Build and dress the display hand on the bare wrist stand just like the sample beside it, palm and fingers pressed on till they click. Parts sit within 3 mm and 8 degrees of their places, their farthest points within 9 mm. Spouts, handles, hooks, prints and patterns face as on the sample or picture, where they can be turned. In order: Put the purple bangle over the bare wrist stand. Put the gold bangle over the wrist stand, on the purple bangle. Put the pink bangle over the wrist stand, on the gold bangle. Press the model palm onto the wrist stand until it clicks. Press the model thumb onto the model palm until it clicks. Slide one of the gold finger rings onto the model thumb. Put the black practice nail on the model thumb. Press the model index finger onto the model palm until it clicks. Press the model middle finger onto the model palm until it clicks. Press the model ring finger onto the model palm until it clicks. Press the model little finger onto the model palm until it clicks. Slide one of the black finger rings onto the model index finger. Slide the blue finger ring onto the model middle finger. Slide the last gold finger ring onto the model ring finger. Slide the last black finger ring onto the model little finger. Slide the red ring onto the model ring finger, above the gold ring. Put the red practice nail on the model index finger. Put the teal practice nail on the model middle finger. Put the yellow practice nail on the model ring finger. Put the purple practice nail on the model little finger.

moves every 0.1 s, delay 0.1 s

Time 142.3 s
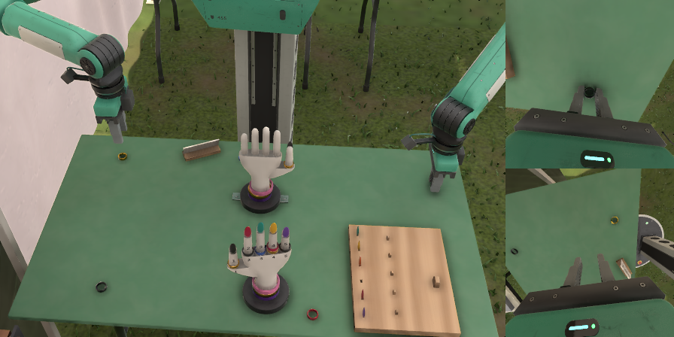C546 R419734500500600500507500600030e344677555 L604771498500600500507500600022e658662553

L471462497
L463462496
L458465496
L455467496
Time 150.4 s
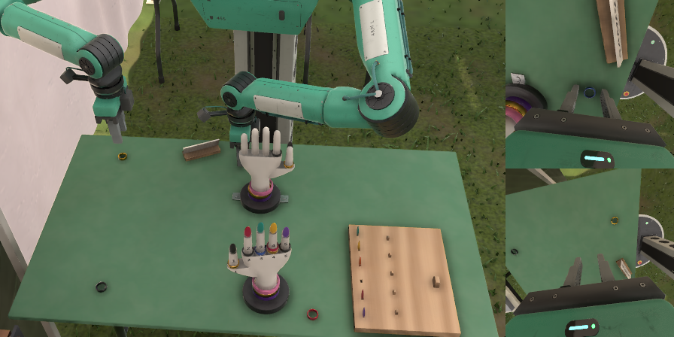C546 R419734500500600500507500600030e344677555 L488774525500600500506500600043e563692477

L501499500499500500475
hold
hold
L501500501
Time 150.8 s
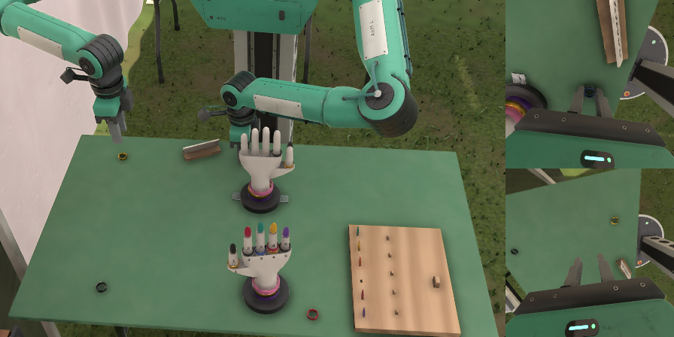C546 R419734500500600500507500600030e344677555 L488774525500600500506500600022e562692477

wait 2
L501490501
L501478500
L501466499
L501458498
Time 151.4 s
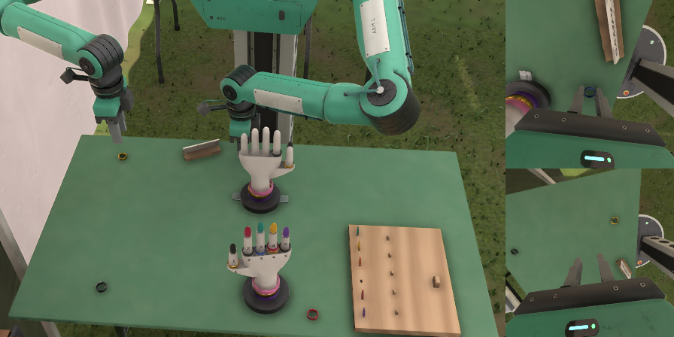C546 R419734500500600500507500600030e344677555 L488766524500600500506500600022e563688475

L502453497e505469492
L503451495e507465492
L504450492
L505451489501500500500
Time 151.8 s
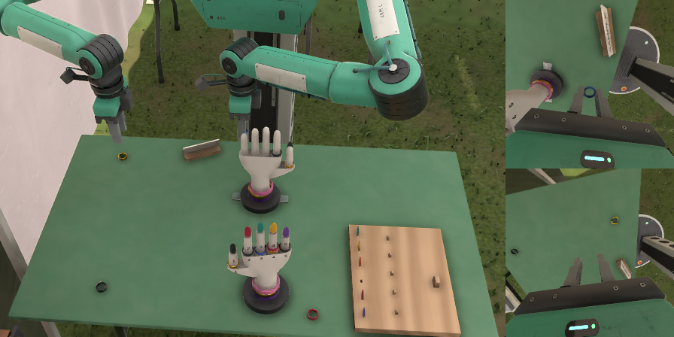C546 R419734500500600500507500600030e344677555 L489745522500600499507501600022e565674472

L507452485
L509454482
L511456478
L512458475
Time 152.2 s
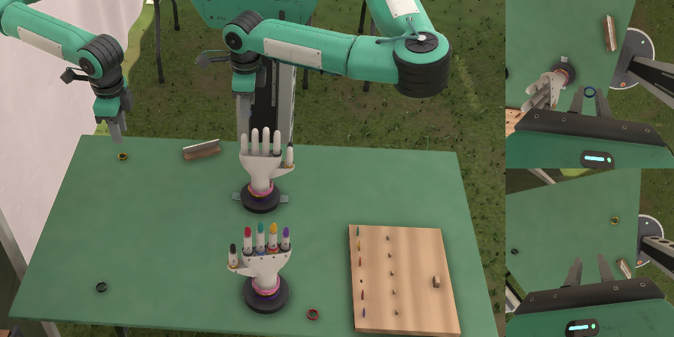C546 R419734500500600500507500600030e344677555 L492724514500600500507500600022e575660472

L514462470
L516467466
L516475466
L516484468e523489509
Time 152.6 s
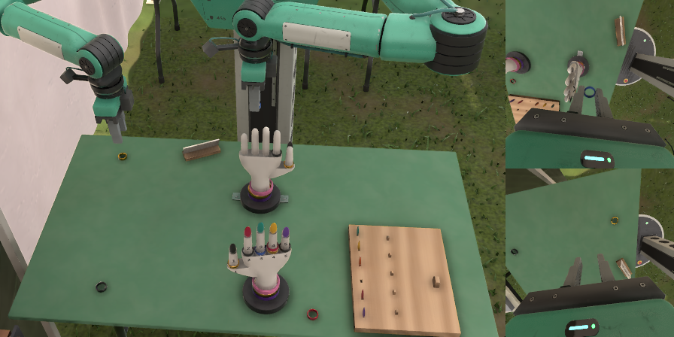C546 R419734500500600500507500600030e344677555 L498710500500600500507500600022e588652476

L513496474
L509507482
L505513491
L503514497
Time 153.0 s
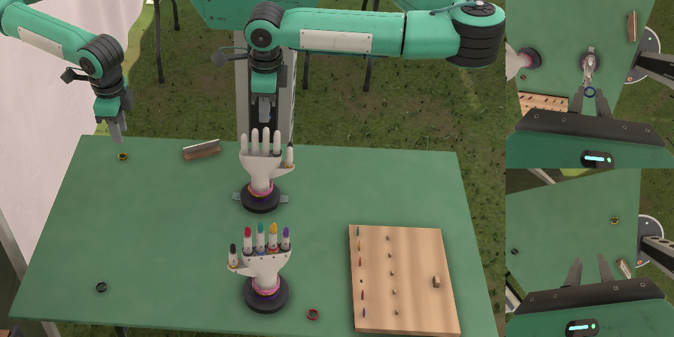C546 R419734500500600500507500600030e344677555 L502712491500600500507500600022e594652478

L501509500
L501504501
L501501502
hold
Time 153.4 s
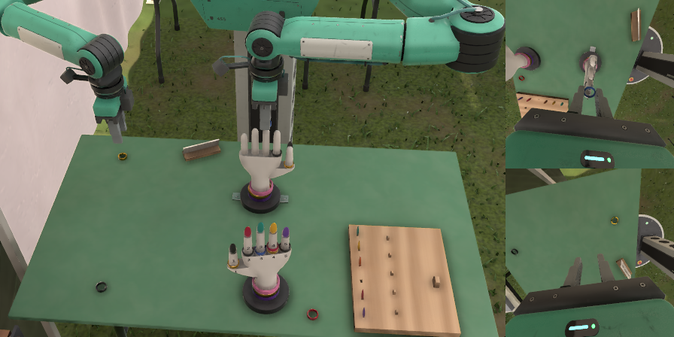C546 R419734500500600500507500600030e344677555 L502715491500600500507500600022e594654478

hold
hold
L501508501
L501518501
L501526501
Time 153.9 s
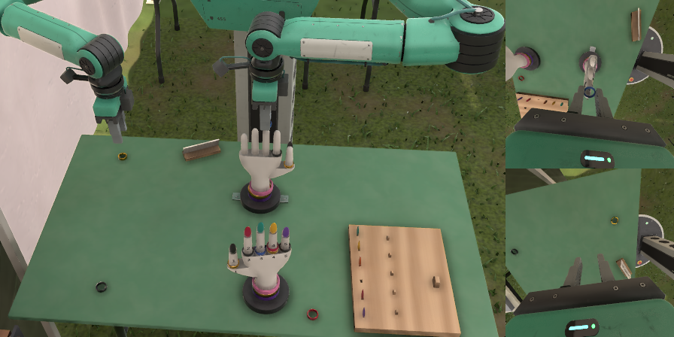C546 R419734500500600500507500600030e344677555 L502717491500600500507500600022e594656477

L501529501
L501529501
L501527501
L501521501
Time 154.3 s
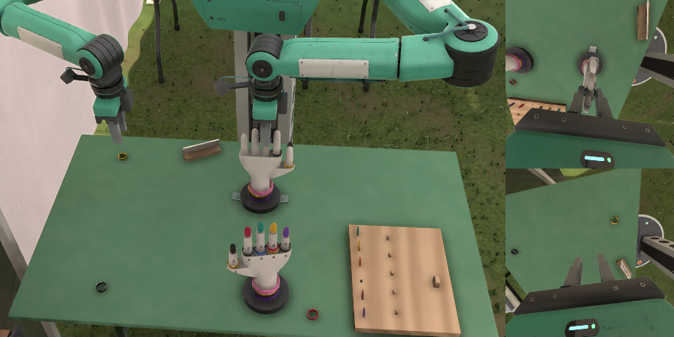C546 R419734500500600500507500600030e344677555 L502730491500600500507500600022e593664477

L501516501499500500510
L501508501499500500509
L501502501
hold
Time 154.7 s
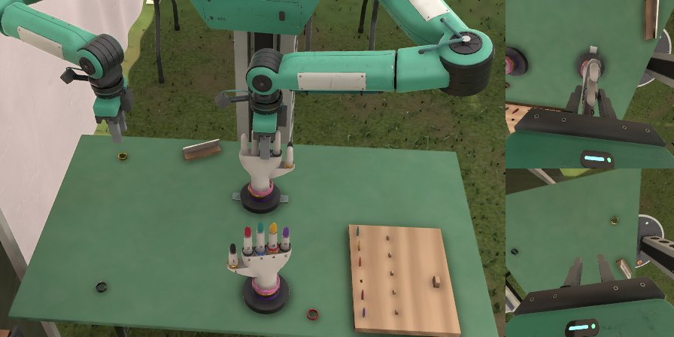C546 R419734500500600500507500600030e344677555 L502736491500600500507500600031e593666477

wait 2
R500497503 L500488501
R499498507 L500476501e501483499
R496508515 L500465501
R493522523500500500512 L501459500
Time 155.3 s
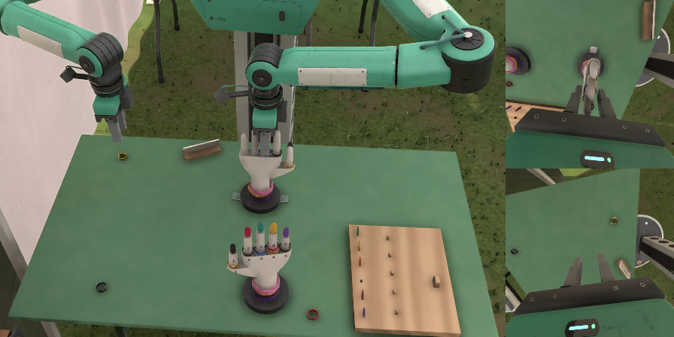C546 R418734502500600500507500600030e342677558 L502729491500600500507500600031e593660477

R492533528 L502462499
R491539530 L503470496
R491541530e495503524 L510480483
R491541529 L518488470
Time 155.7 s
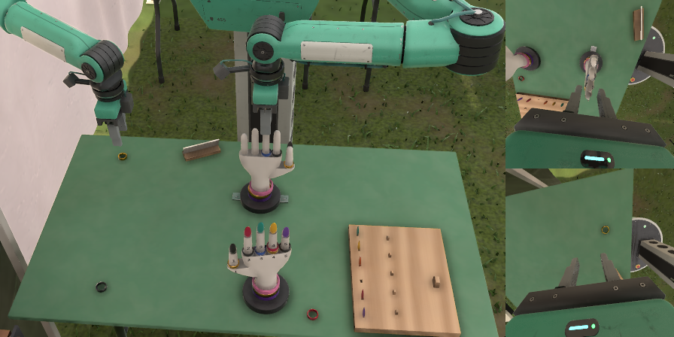C546 R414750514500600500507500600042e340679569 L503714489500600499507501600031e596653478

R493537525 L524495459
R495531520 L527499454
R497523513 L528502453
R499517506500501500500 L528505453
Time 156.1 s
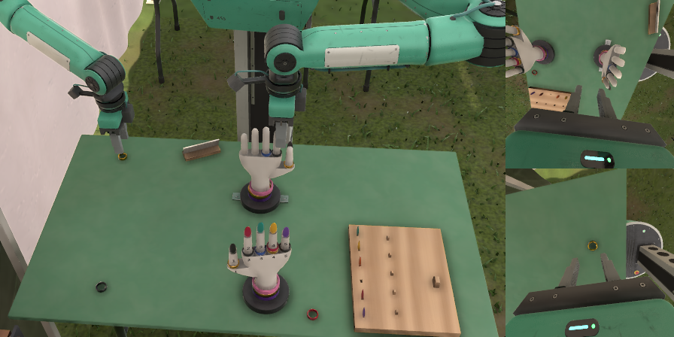C546 R411765523500600500507500600042e339681576 L513712470500600500507500600031e606654483

R500510502 L528507453
R500504501 L527507452
L527508453e503501502
L527510454
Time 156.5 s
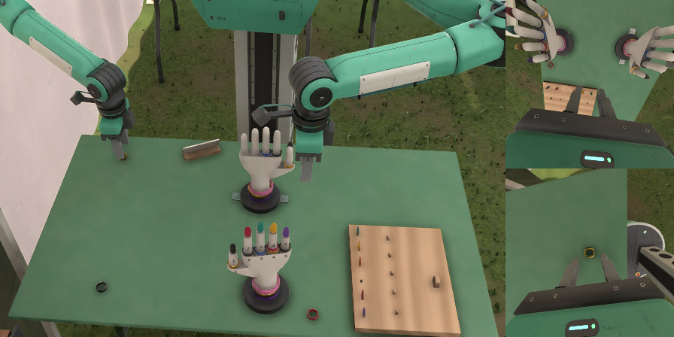C546 R411769524500600500508500600042e339683576 L524715449499600500507500600031e610656485

L526511454
L525513456500499499500
L522515461
L518517469
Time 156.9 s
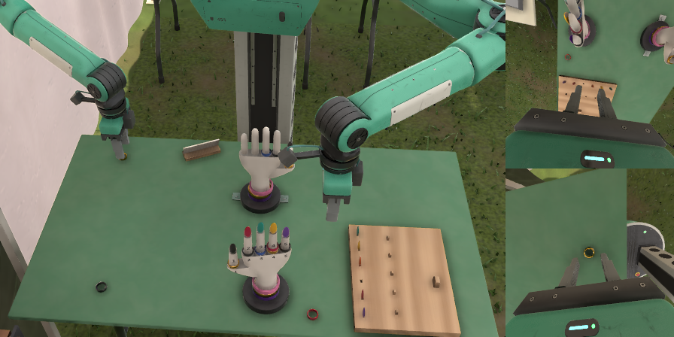C546 R411769524500600500508500600042e339683576 L534721429500600501506499600031e608659484

R501500501 L512516481
L506514491
L502508498
L500502500
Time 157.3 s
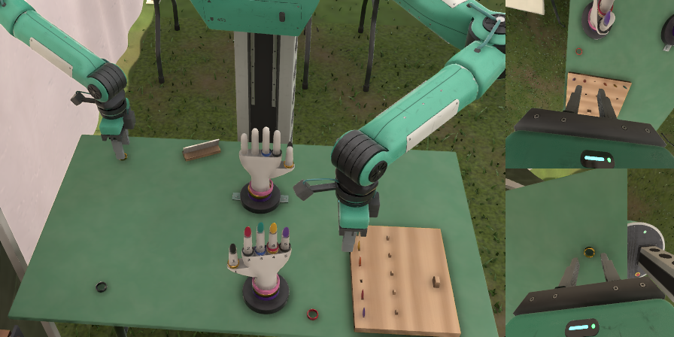C546 R411769524500600500508500600042e339683576 L539728421500600501506499600031e607662483

hold
hold
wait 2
L500499502
hold
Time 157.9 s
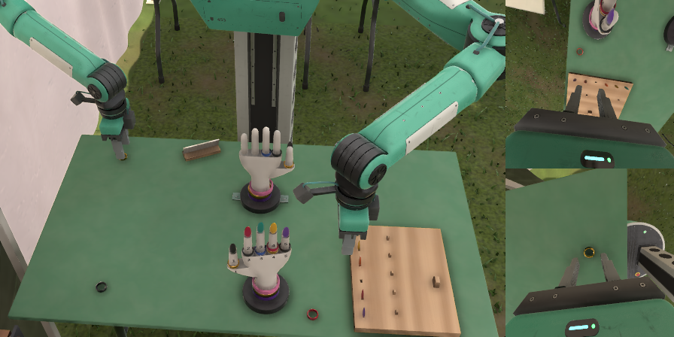C546 R411769524500600500508500600042e339683576 L538728421500600500506500600031e607662483

L500499501
hold
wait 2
R499505501
R498510501
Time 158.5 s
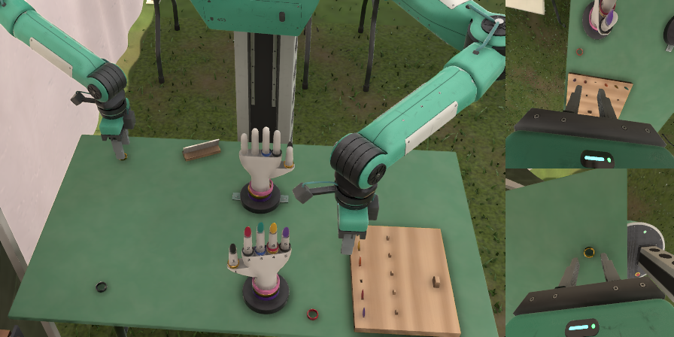C546 R411770524500600500508500600042e339683576 L538728421500600500506500600031e607662483

R498511501
R499509500
R500505501
hold
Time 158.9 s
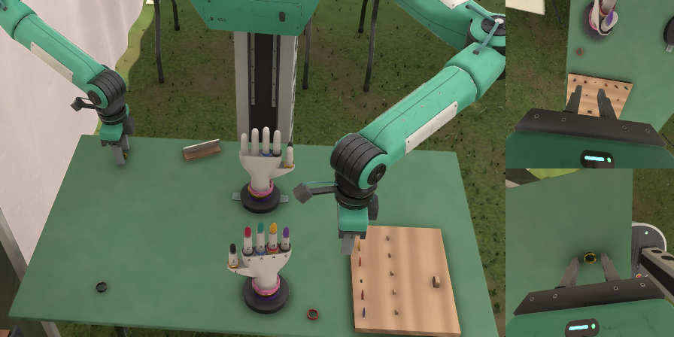C546 R410774524500600500508500600042e340685575 L538728421500600500506500600031e607662483

hold
R501499501500500500475
hold
R501500500
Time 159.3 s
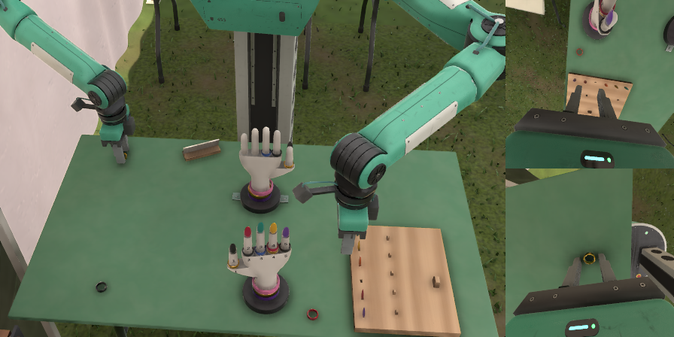C546 R410774524500600500508500600021e340685575 L538728421500600500506500600031e607662483

hold
R500500501
R500500501
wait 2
R502490500e499494498
R505479499
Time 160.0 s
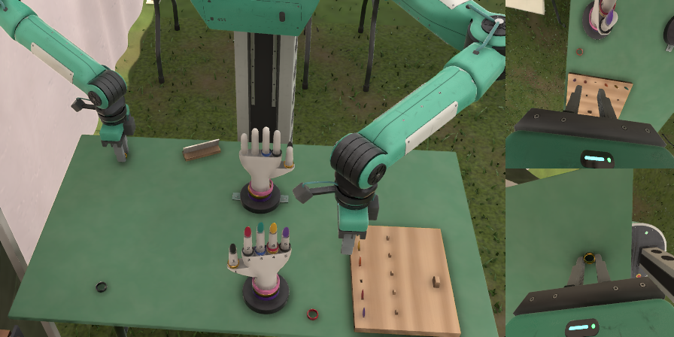C546 R410774524500600500508500600021e340684575 L538728421500600500506500600031e607662483

R515468495
R525463491
R533462488
R537465487
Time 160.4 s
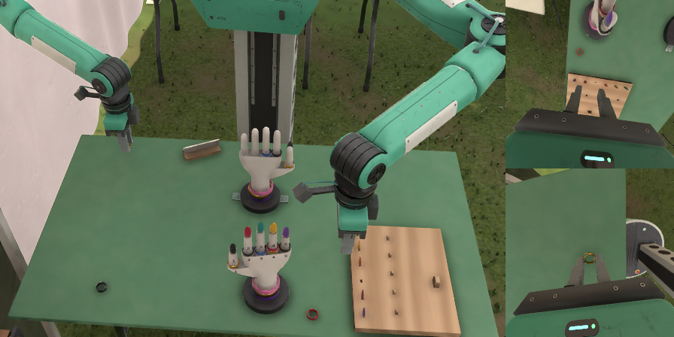C546 R418760521500600500508500600021e341684567 L538728421500600500506500600031e607662483

R539467486
R541468485500499500500e521506450
R542469485
R542470484
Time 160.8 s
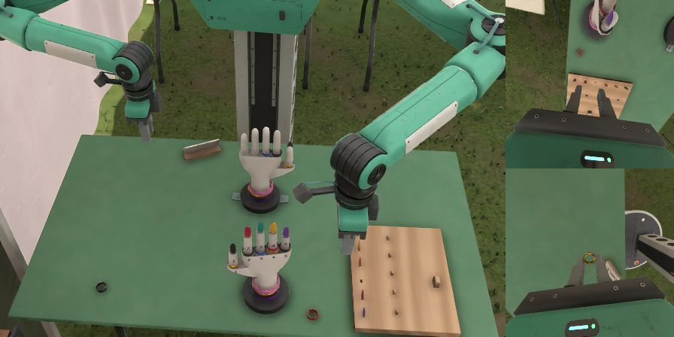C546 R435746514500600500507500600021e350687546 L538728421500600500506500600031e607661483

R542472484
R542472484
R543473485
R543473484
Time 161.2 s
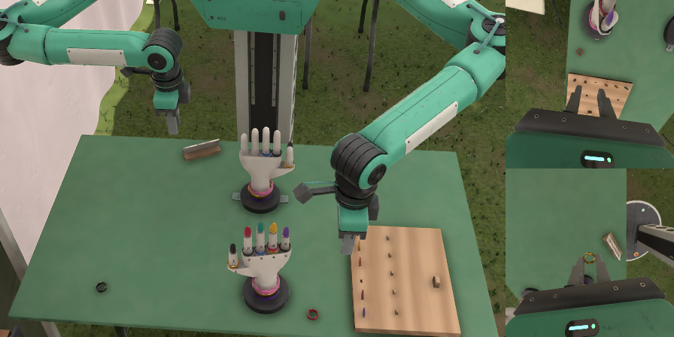C546 R454733507500600500508500600021e366688525 L538728421500600500506500600031e607661483

R543474484
R544475483e543486462
R544476483e543470463
R544477484e542471468
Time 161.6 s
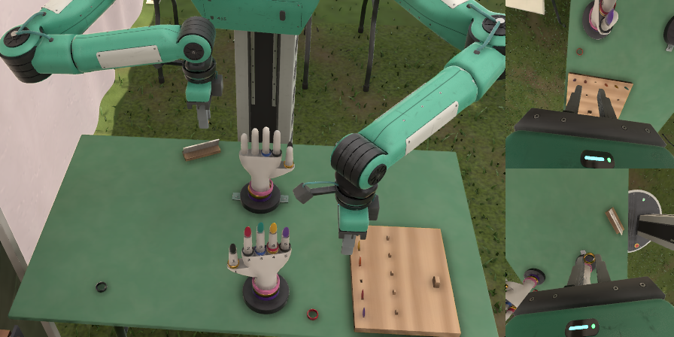C546 R473722499500600500507500600021e384680507 L538728421500600500506500600031e607661483

R543479484499500500500
R540483485
R533489488
R525496491
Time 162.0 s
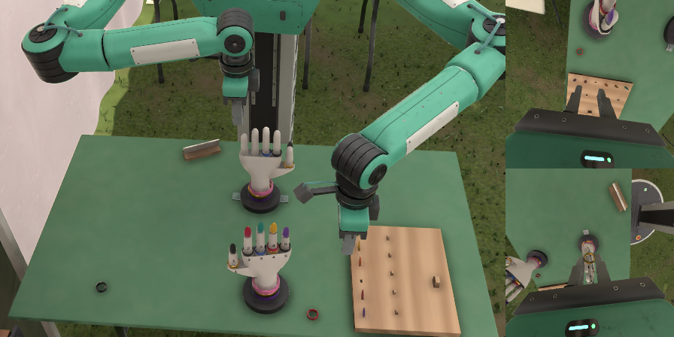C546 R492714492500600500508500600021e401674498 L538728421500600500506500600031e607661483

R514504495
R504510499
R500509501
R499504501
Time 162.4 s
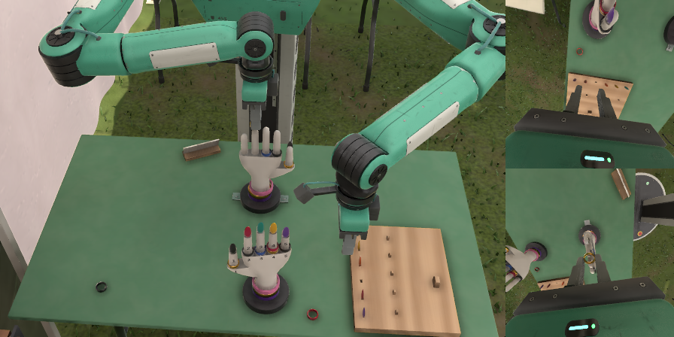C546 R497716489500600500508500600021e405676497 L538728421500600500506500600031e607661483

hold
hold
hold
hold
hold
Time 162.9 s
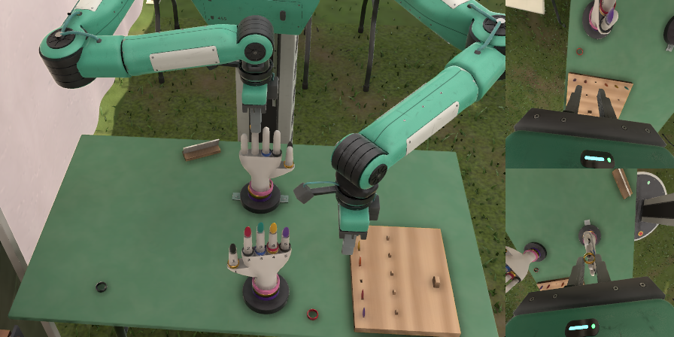C546 R497717489500600500508500600021e405676497 L538728421500600500506500600031e607661483

hold
R498499502
hold
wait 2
R499507501
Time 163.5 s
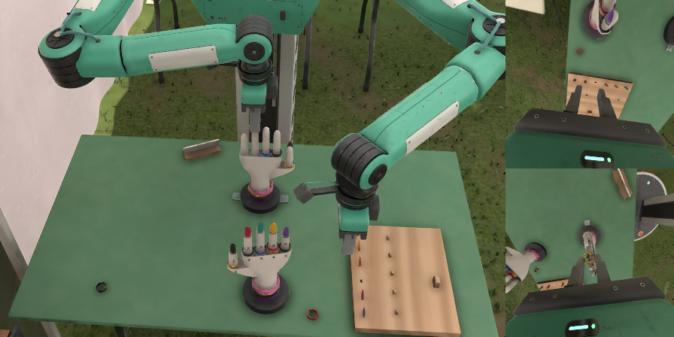C546 R497717490500600500508500600021e405676497 L538728421500600500506500600031e607661483

R498516502
R498523502
R499526501500500500500
R499527502
